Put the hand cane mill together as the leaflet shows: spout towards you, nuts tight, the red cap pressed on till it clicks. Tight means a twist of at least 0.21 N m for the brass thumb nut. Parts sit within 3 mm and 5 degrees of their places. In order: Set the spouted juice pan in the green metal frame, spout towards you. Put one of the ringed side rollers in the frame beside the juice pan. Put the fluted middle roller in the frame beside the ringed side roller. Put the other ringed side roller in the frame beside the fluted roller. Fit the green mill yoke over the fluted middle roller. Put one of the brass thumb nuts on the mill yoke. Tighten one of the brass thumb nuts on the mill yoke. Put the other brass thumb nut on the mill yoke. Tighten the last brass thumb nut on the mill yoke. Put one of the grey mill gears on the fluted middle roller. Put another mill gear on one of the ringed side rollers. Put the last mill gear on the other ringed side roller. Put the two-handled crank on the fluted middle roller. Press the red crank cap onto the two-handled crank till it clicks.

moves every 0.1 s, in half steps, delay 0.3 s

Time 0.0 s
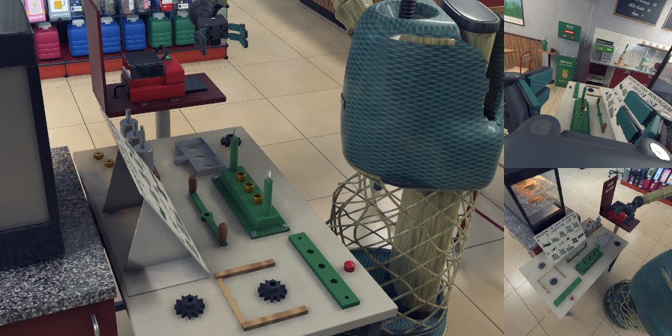C531 R489658675535506407406508465112e534595810

hold
B498500504
B495500515
B490500529
R500500494 B484499543
B480499555
B477499563
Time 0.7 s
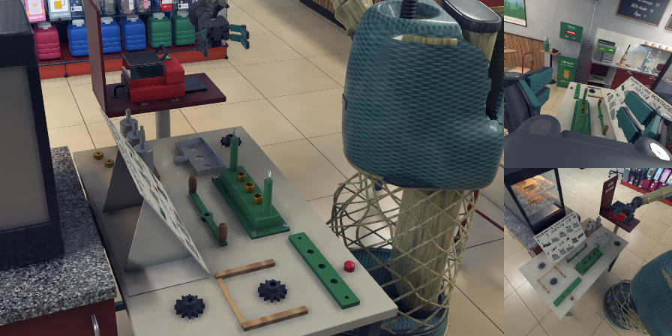C531 R491658671538506408408508463112e533595809

R501500499 B474498569
R501500499 B473498573
B473498572
R501498499 B474498568
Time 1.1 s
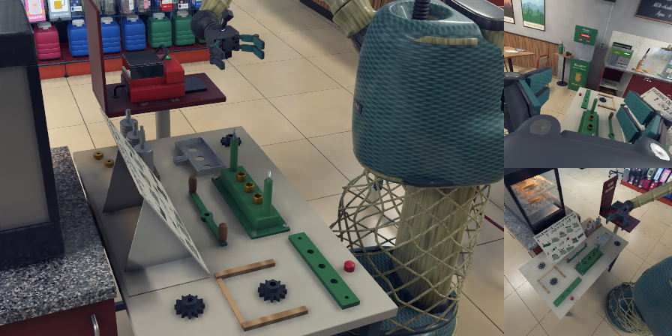C531 R505658649553506415415508447112e523595793

B476499562
B480499553
B484499543
B489500529
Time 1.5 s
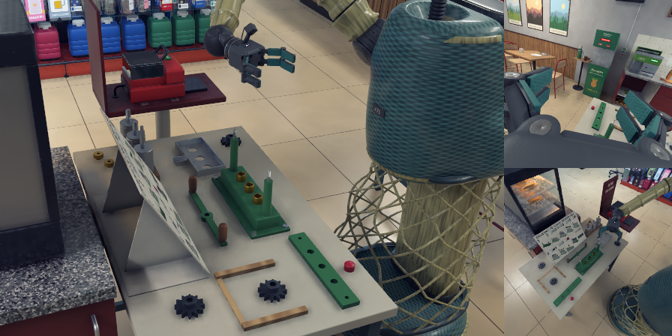C531 R527658624570506429429508430112e513595769

R499500501 B495500514
R497500505
hold
hold
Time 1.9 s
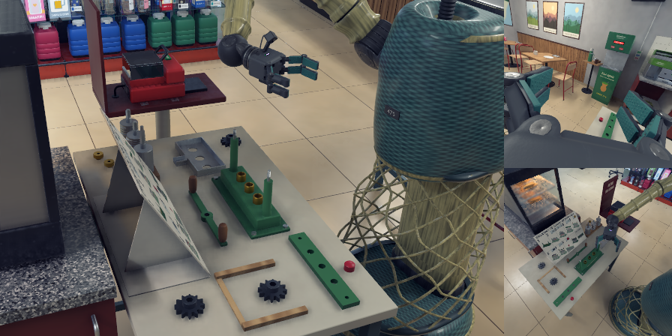C531 R541658614577506437437508423112e510595754

hold
R493500495501506501500
R484500491504514504500
R474500483508526509500
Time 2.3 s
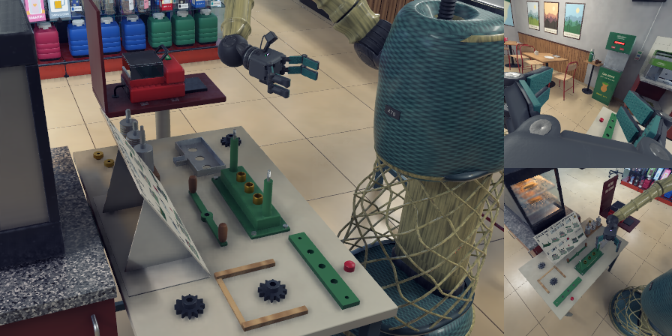C531 R541658614578506437437508423112e510595754

R469500477511538512500
R467500476514544512500
R466500477515546514500
R466500477516544512500
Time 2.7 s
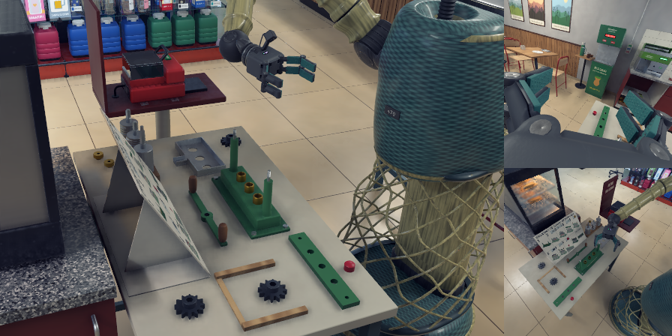C531 R536658612567512427426508433112e512593756

R467500476516544509500
R469500474516544509500
R469500474516544509500
R477500480514536506500e481526515
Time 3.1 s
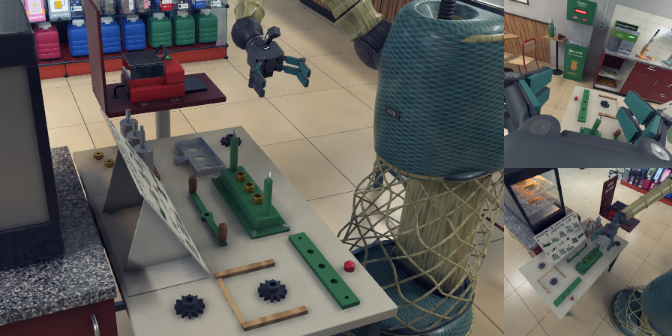C531 R528658606539525412408507461112e519587761

R489504485510524502500e464546514
R495502488508518500500e437584522
R492500491508516500500e429600523
R485496492507518502500e450574510
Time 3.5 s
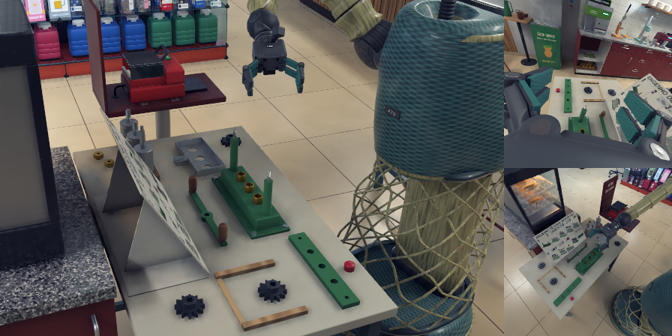C531 R523658602512536408401505489112e519588764

R494498487510526502500e468540486
R498498480514538501500
R502498482516544499500
R509498489517546498500
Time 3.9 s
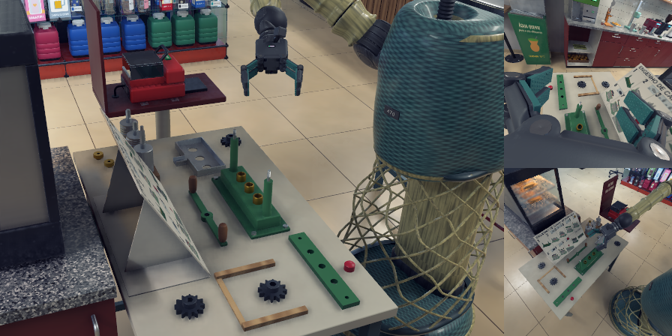C531 R521659600500543410400505503112e507605767

R518500500519546497500
R528500510519546497500
R530500519517546495500
R530500527517544492500
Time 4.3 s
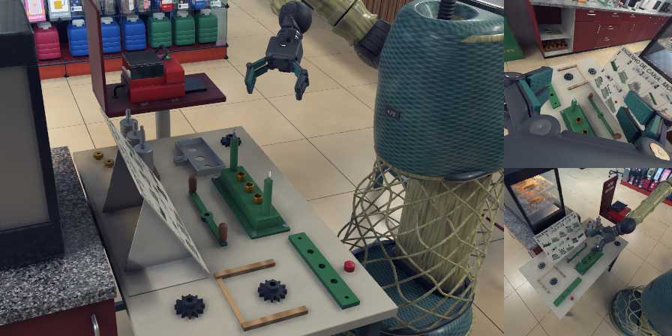C531 R521659597473554420406504535112e507601757

R529502536516544491500e538452455
R530502543518544490500e533460459
R529502547515540489500
R527500548513534491500
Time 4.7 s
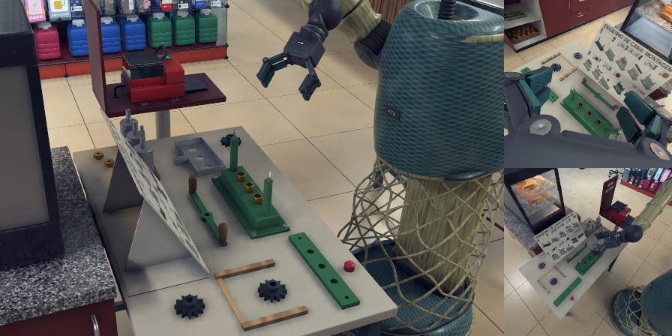C531 R527659602452565440423502564112e516586745

R522500545509524492500
R515500535504514496500
R507502520
hold
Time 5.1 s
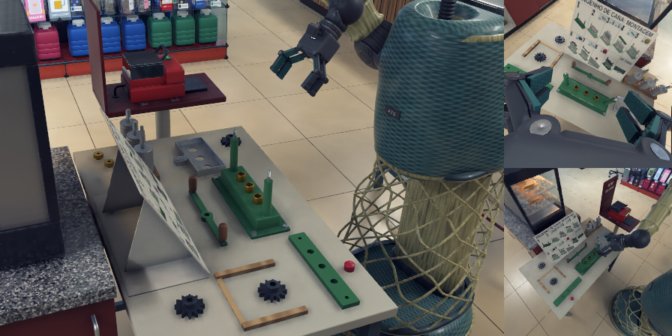C531 R533659612444573461443500582112e523579740

hold
hold
R490506504501504499500
R477514507501510499500
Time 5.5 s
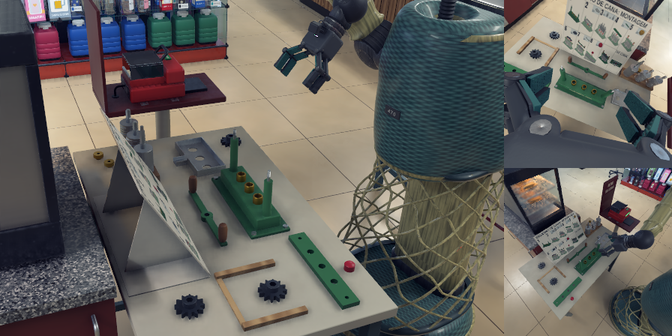C531 R535659616443574464447500585112e525577741

R458526516500522500500
R442538525500532500500
R434544538501542499500
R431548549501548499500
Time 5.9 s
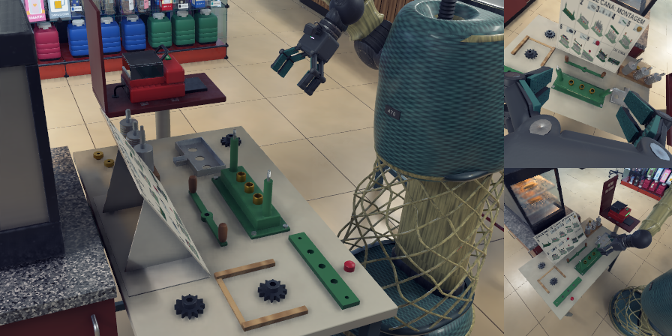C531 R531661617442575468451500587112e525577741

R433550555501550499500e487512485
R436550557500548500500
R439550558500548500500
R440550559501548499500
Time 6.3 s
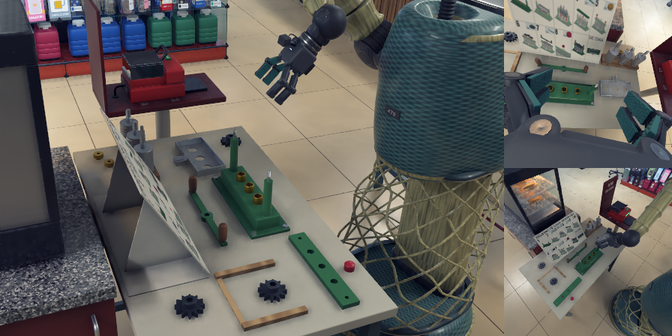C531 R517671626436575488481500598112e523578738

R440552559501550499500
R436556563499552499500
R437556562499550499500
R442556561500548500500e469532498
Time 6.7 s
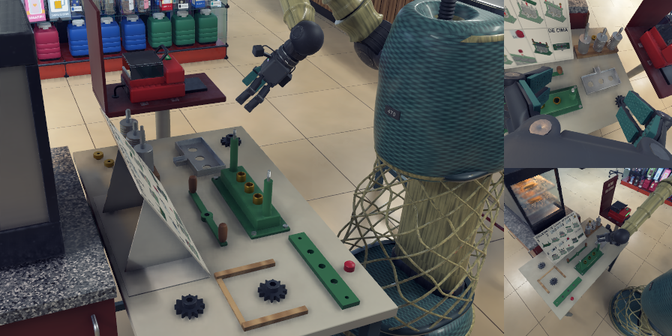C531 R503682638436576511517500599112e520582736

R445556558500546500500
R443556556500546500500
R445558558499548499500
R446558557499546499500
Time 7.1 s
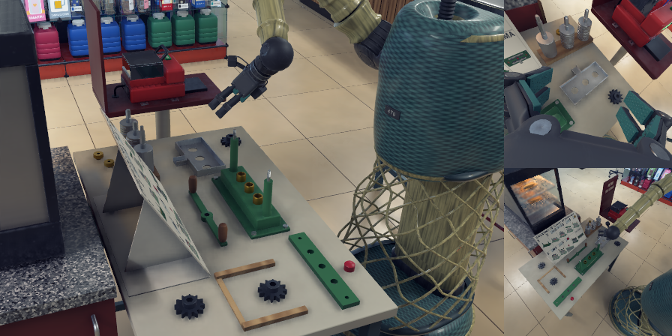C531 R490695652446577533552500586112e514588735

R445560555499544499500
R446560554500542500500
R448558552500534500500e469546517
R451554550500522500500
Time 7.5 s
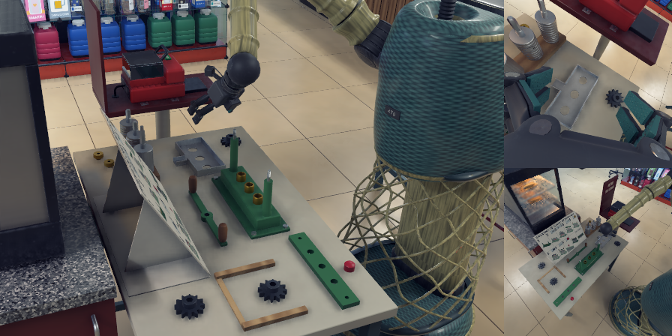C531 R478708664461578548578500562112e507596736

R464540538500510500500
R481522520
R494506505
R500500500
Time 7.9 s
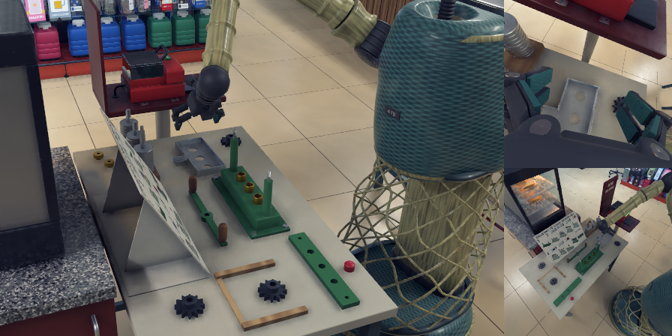C531 R466720676474579556590499543112e501606739

hold
hold
R500516500
R500534503
R500556506
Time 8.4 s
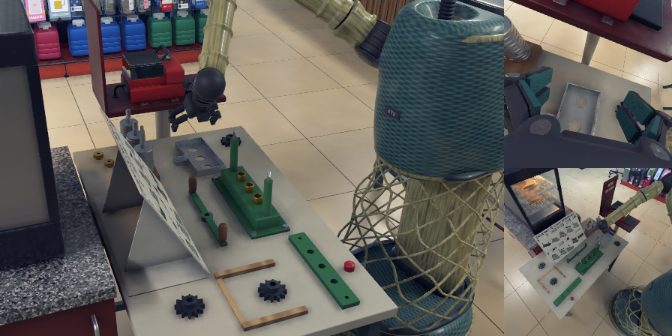C531 R465722677474579556590499543112e500607740

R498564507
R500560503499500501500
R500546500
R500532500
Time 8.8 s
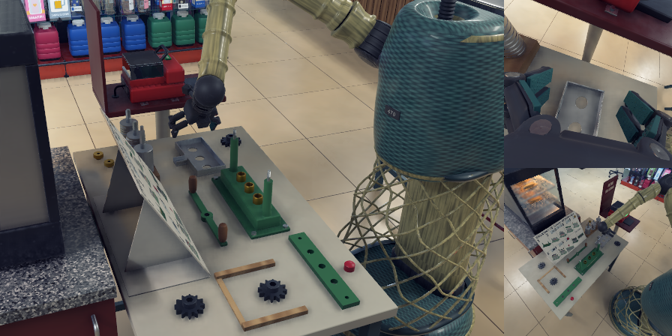C531 R464729678474579556590499543112e498610738

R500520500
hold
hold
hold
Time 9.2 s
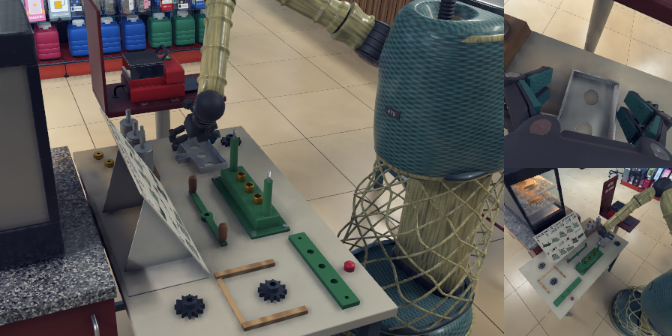C531 R464740678473579556590500543112e495616735

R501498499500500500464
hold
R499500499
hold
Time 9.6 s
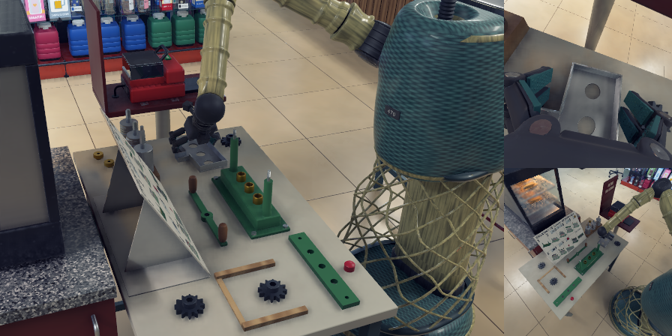C531 R464741679473579556590500543112e494616735

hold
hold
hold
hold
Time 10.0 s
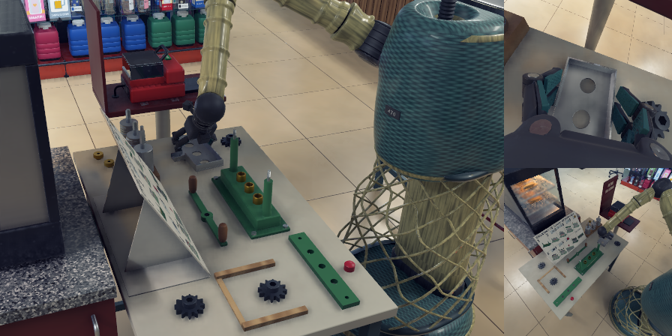C531 R464741679473579555590500544091e494616735

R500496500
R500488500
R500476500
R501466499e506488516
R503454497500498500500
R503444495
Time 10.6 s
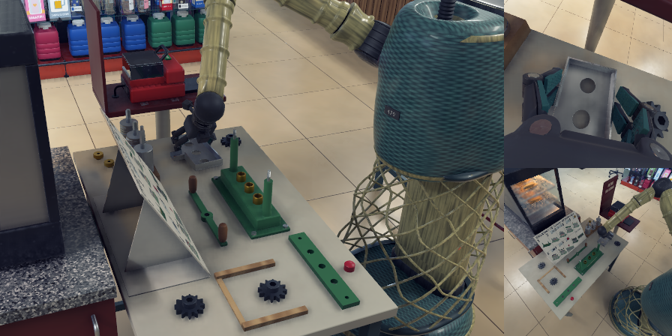C531 R464740678473579556590500543091e495616735

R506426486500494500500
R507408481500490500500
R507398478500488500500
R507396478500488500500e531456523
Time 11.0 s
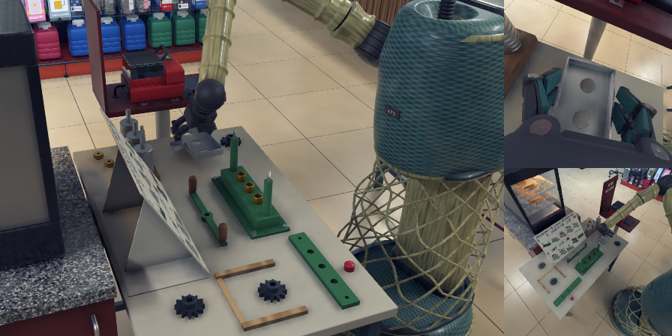C531 R465729678472579555589500545091e497611739

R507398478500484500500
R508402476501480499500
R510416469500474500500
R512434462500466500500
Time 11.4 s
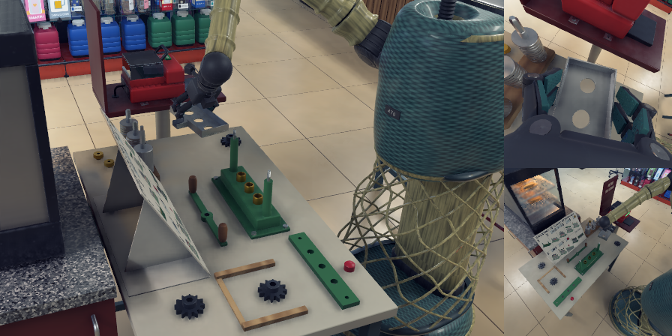C531 R466707673467579551584500554091e504601743

R514454455501458501500
R514472447500452500500
R517482441500448500500
R520488442500446500500e499504514
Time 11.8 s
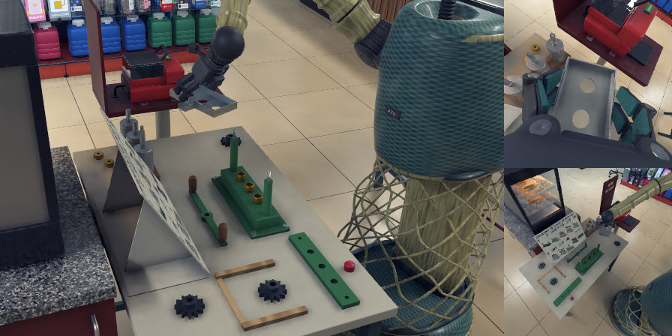C531 R468691666456579543570500572091e510593747

R520492442499446499500e496508517
R519496443499446499500
R519496443499448499500
R518496446499450499500
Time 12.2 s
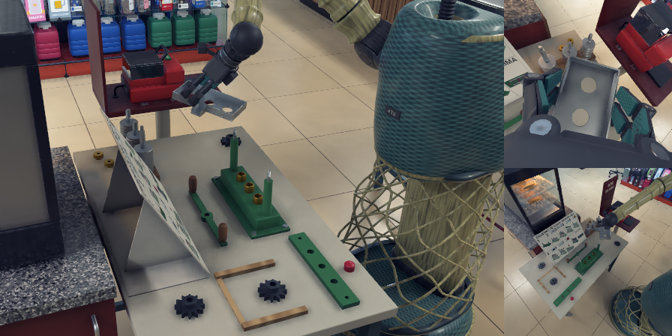C531 R472687654442578523537499593090e512591748

R518498446499448499500
R519500443499446499500
R520500442499446499500
R520500447499450499500
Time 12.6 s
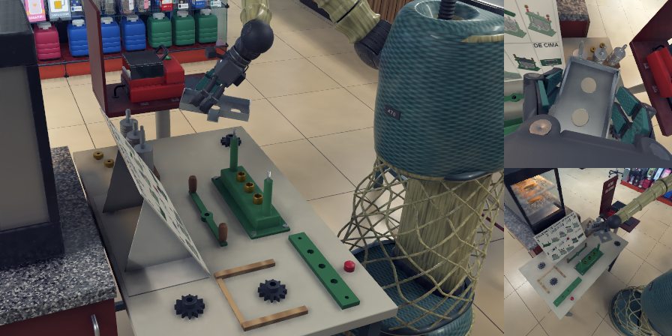C531 R476686641438579500499499600090e512592750

R512498468499468499500
R505498488
R501500499
hold
